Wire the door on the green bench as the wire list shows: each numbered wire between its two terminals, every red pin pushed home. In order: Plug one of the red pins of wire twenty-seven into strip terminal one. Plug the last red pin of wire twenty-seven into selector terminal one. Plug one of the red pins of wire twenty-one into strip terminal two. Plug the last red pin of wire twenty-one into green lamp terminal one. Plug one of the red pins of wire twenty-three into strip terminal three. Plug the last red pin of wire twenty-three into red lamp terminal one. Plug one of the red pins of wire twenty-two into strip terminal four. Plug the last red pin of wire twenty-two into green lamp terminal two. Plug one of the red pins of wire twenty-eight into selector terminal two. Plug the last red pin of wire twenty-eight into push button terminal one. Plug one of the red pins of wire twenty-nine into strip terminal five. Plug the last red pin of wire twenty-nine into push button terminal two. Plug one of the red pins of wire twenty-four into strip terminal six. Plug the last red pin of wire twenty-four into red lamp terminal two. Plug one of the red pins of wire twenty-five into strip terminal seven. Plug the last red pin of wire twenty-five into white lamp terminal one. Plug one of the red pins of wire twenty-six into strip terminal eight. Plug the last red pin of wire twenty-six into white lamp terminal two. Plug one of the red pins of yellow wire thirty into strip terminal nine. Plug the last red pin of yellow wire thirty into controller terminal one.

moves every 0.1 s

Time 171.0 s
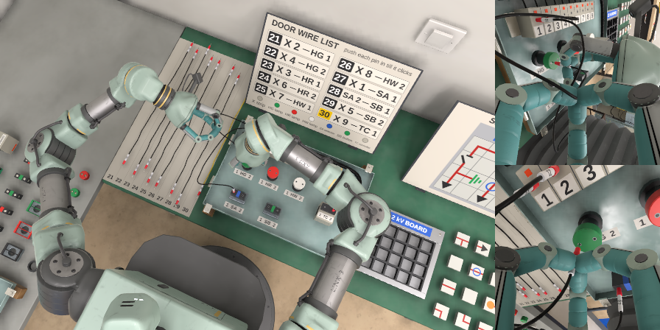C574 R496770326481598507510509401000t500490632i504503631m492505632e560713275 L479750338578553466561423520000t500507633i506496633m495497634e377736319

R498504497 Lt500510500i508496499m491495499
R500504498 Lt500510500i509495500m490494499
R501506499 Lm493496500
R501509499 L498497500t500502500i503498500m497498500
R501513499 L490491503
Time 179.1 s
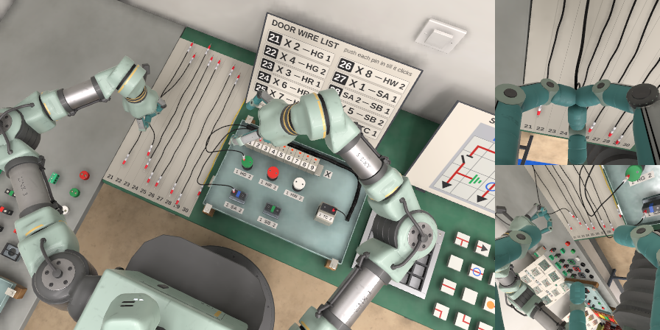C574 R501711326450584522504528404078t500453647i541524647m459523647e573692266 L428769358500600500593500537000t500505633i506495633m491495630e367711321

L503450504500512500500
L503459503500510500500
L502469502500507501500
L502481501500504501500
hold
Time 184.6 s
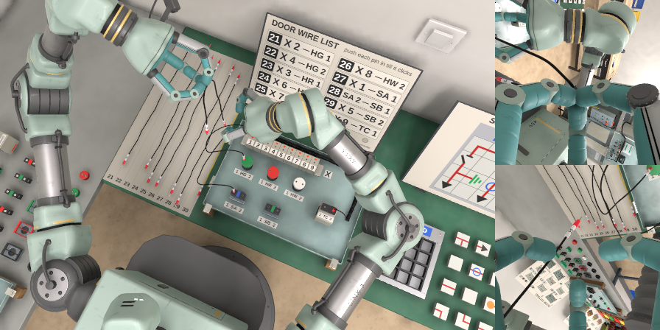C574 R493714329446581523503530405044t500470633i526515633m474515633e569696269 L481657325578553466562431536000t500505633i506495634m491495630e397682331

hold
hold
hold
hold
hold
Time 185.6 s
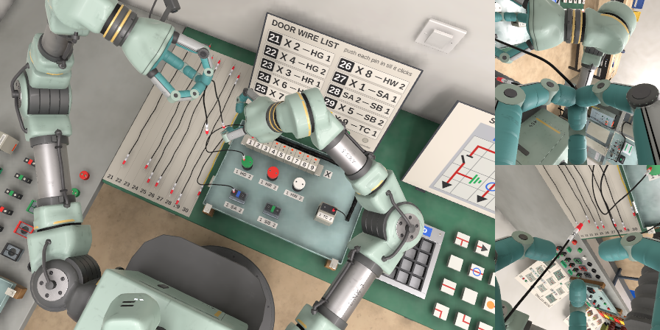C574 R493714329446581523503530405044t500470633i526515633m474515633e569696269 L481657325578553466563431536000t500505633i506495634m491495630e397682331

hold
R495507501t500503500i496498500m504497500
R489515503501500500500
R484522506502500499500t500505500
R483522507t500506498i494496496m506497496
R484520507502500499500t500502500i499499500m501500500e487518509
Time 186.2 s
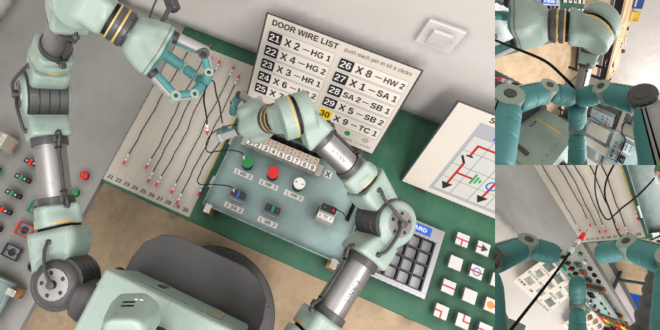C574 R488721332447581525503531405033t500475632i521512632m479512632e566700272 L481657325578553466563431536000t500505633i506495634m491495630e397682331

R486517505t500503498i493496497m507496497e488516508
R486513505t500499501i502501501m498501501 L501498498
R488511504m498501501
R492507502
Rm498501501
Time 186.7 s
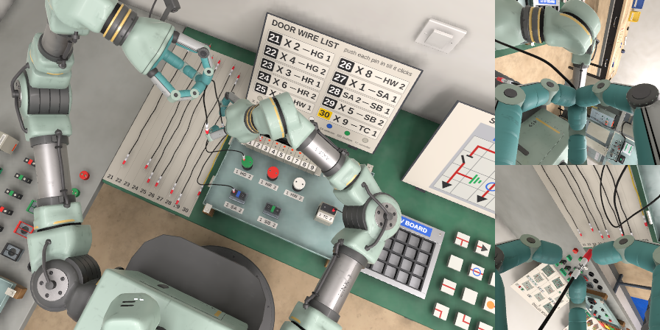C574 R482727334447581525504532405032t500476632i521512632m479512632e561705275 L481657325578553466563431536000t500505633i506495634m491495630e397682331

R500499499
hold
hold
R501498497t500502499i498499499m502499499
R501497496t500508496i491495495m509495495
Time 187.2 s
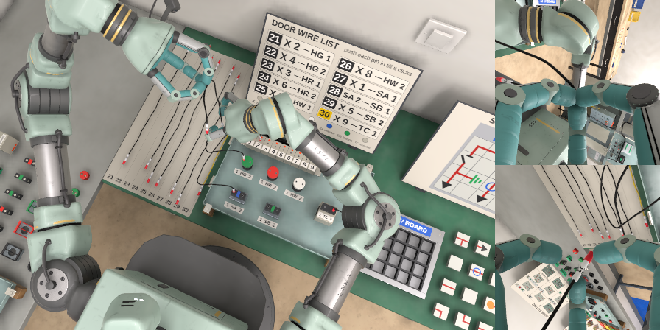C574 R482727335447581525503532405033t500476632i521512632m479512632e561705275 L482657325578553466563431536000t500505633i506495634m491495630e397682331

Rt500505500i496498500m504498500
R501498497i498499502m502499502
Rt500501502i499500503m501499503
Rt500502501i497498501m503498501
Rt500504500i496498500m504497500
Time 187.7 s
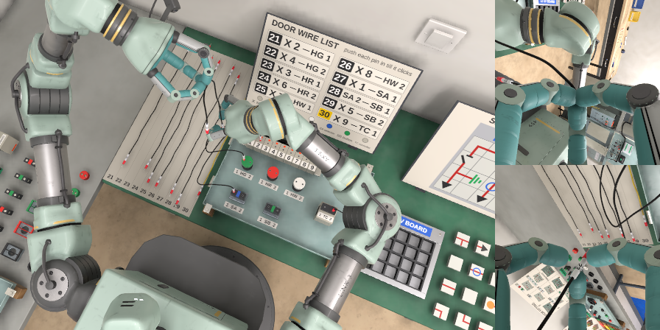C574 R482727334447581525503532405019t500482633i515509632m485509633e562705274 L481657325578553466563431536000t500505633i506495634m491495630e397682331

Rt500504500i496498500m505497500
Rt500504500i496498500m505498500
Rt500504500i496498500m505498500
Rt500504500i496497500m505497500
Rt500504500i496497500m504497500
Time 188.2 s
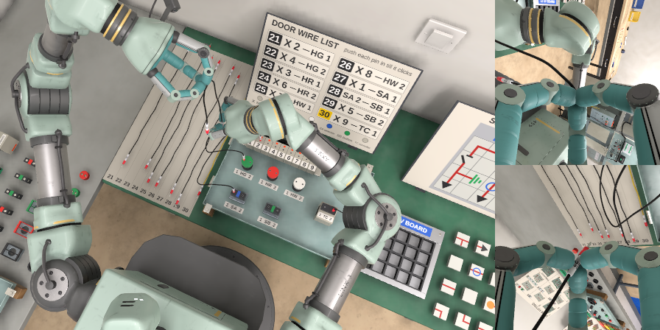C574 R482727334447581525503532405006t500488632i510506633m491505633e562705274 L481657325578553466562431536000t500505633i506495634m491495630e397682331

Rt500502500i496497500
Rt500499500i495498500m500500499
Rt500505497i494497496m507496495
Rt500512491i486493487m516490485
Rt500515489i485491484m519489482
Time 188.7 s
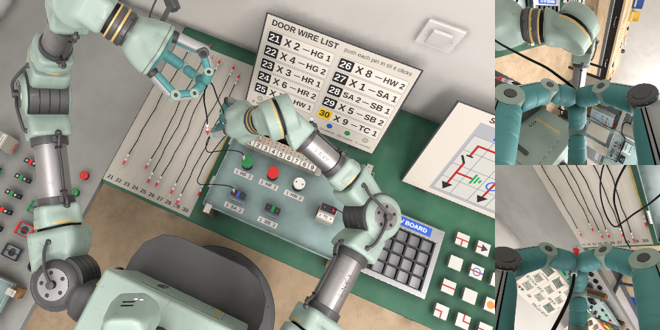C574 R482727334447581525503532405000t500490632i506503632m494505632e562705274 L481657325578553466562431536000t500505633i506495634m491495630e397682331

R502499498m517489484 L501500499
R511503500498501497500t500513491 L503509502
R523509502496501492500m517488484 L506520507
R536516506494500487500 L510533512
R544521507492500484500 L512542516
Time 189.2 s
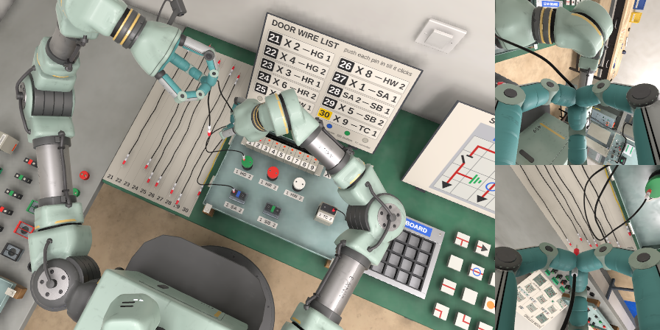C574 R491731335456587521506527404000t500491632i506503632m494505632e563702274 L484665328578553466562430536000t500505633i506495634m491495630e397686332

R549524508491500482500 L513549518
R549526507491501482500 L511552518
R542530506492500484500 L506554516
R532534504493500487500 L499556513
R520538502495500490500 L490557510
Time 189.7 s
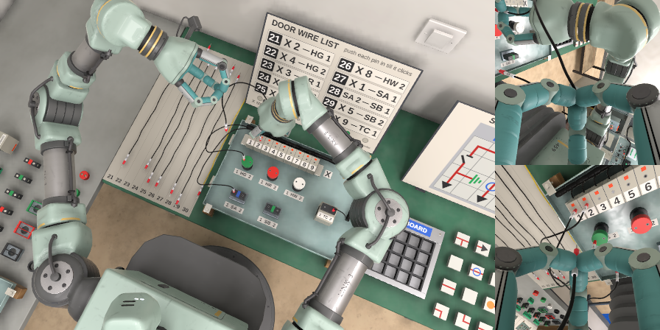C574 R510745339478597510510512401000t500491632i506503632m494505632e562696274 L486689336578553466563431536000t500505633i506495634m491495630e394702332

R512540500497500493500 L483558508e477541491
R506541500498500495500 L478559507e474540488
R504541499499500496500 L476559506e474538486
R503537499 L478553506
R502531498499501498500m516487484 L481544504
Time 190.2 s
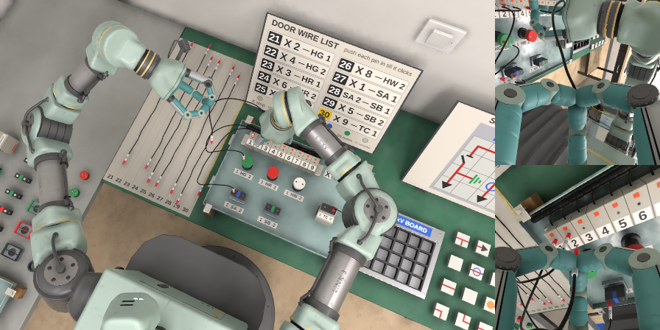C574 R513764339485599507511508401000t500491632i506503632m494505632e560704275 L477715340578552466562430536000t500505633i506495634m491495630e382719326

R502519499 L489527502
R501508499500500499500 L495512500
hold
L501499498501500501500
R500498498
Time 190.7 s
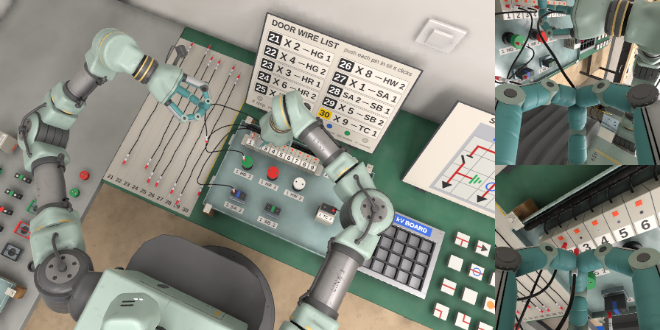C574 R513767339486599506511508401000t500491632i506503632m494505632e560707275 L475720341578553466563431535000t500505633i506495634m491495630e379722324

hold
L500498498500500500500
hold
hold
hold
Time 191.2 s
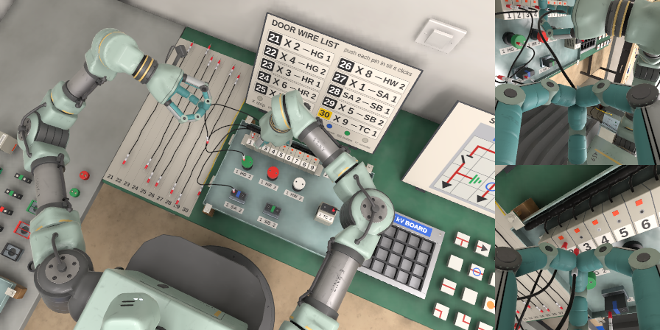C574 R513767339486599506511508401000t500491632i506503632m494505632e560707275 L474720341578553466563431535000t500505633i506495634m491495630e379722324

R502503498498500499500
R503508498497500498500
R503510499496500497500m515486484
R501508499496500497500
R499505498
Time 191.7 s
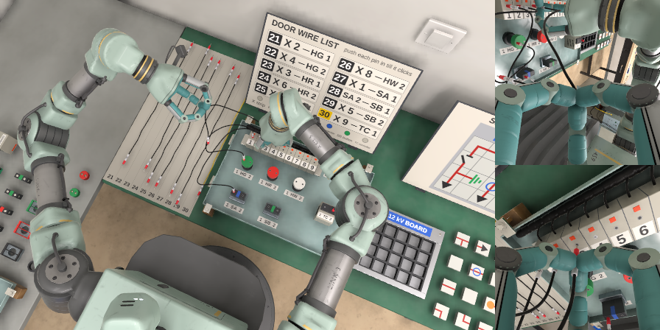C574 R514771339489599501511503401000t500491632i506503632m494505633e557708277 L474720341578553466563431535000t500505633i506495634m491495630e379722324

R498503497
R498503497
R498503497
R499504498
R500504498
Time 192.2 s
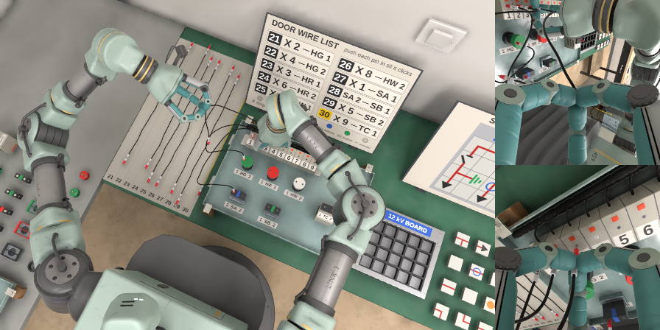C574 R513773339489599501511502401000t500490632i506503632m493504632e556709277 L475720341578553466563431535000t500505633i506495634m491495630e379722324

R501506499
R501508498t500514489i484491484m517486483
R501512498t500516487i482490481m519485480
R501515498t500517486i480489479m521484478 L501499499
R501514498t500518485i480488478m522484476
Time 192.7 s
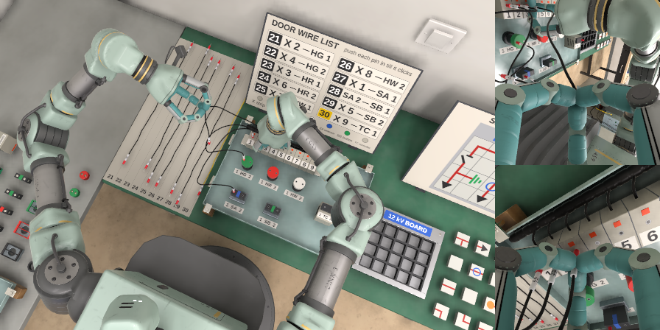C574 R513775339489599502511503401000t500490632i506503631m493504632e556710277 L474720341578553466563431535000t500505633i506495634m491495630e379722324

R501510498i479488478m524487475
R501510498
hold
hold
R501504498t500509494i488493490m514492489
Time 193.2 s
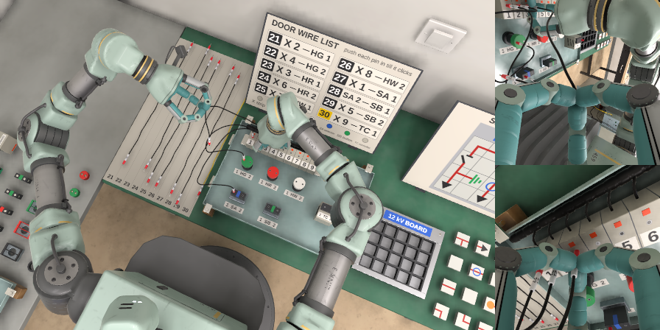C574 R513775339489599502511503401000t500491631i506504631m493504632e555710277 L474720341578553466563431535000t500505633i506495634m491495630e379722324

R501499498t500500501i499500500m501500500
R501498498t500498500i501501500m499501500
R501498498t500497500i502501500m498501500
Rt500496500i503502500m497501500
R501495498t500492500i509505501m492504500
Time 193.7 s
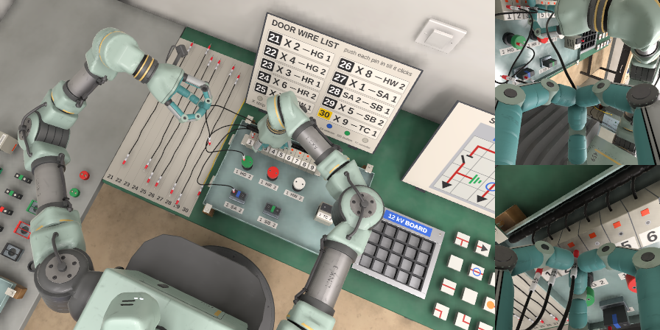C574 R513775339489599501511502401007t500486632i508505631m490506632e556710277 L475720341578553466563431535000t500505633i506495634m491495630e379722324

R501484498t500491501i511506501m488506500
R502471498m491504500
R503459497m496502500
R505454496501500502500t500498500i503502500m498501500 L502498498
R511448493502500505500t500491500i508505500m493504500e516478491 L512493496
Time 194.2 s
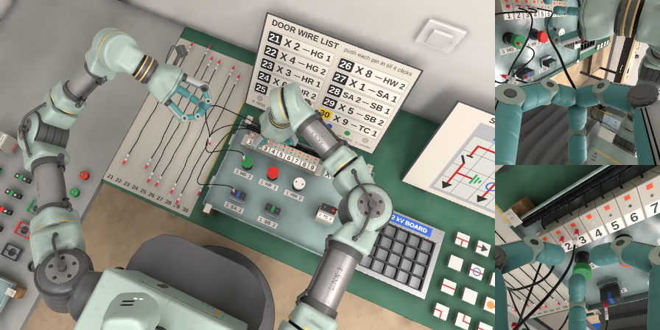C574 R514763338489599501511503401027t500478633i518511632m481511632e558702277 L475720341578553466563431535000t500505633i506495634m491495630e379722324

R517444489504501509500 L525486493
R525444480506501512500t500494500 L539479490
R531449470507500514500 L548475488
R534459458507500515500 L553475484
R534469449507500515500 L554478482
